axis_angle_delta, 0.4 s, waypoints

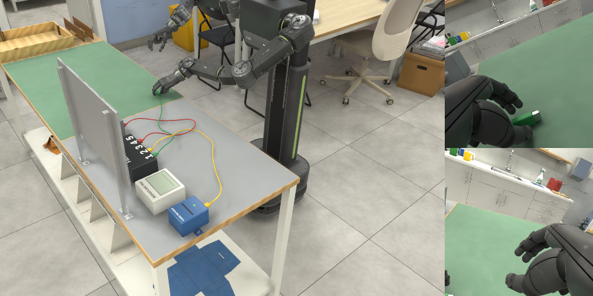R 482 -301 182, 36 25 -90, 87 -42 24, 27, tips 13 33 104, 18 73 105, 3 73 106, -9 32 49, -18 32 45. L 544 -208 14, 22 -38 -90, -97 0 -24, 27, tips 13 -33 105, 18 -73 105, 3 -73 105, -8 -32 49, -18 -32 46. Base. Camera 1330 1279 912, -49 -63 -60, -79 61 1

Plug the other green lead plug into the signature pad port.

right position: 0.0 0.0 0.0; rotation: -0.99 0.10 0.08 0.1; gripper: 2.7; thumb: 0.0 0.0 0.0; index: 0.0 0.0 0.0; middle: 0.0 0.0 0.0; ring: 0.1 0.0 0.0; little: 0.1 0.0 0.0
left position: -0.1 0.1 -0.5; gripper: 2.8; thumb: -0.1 0.0 -0.2; middle: 0.0 -0.1 0.0; ring: 0.0 0.0 0.0; little: 0.0 0.0 0.0
base: 0.0 0.0 0.0
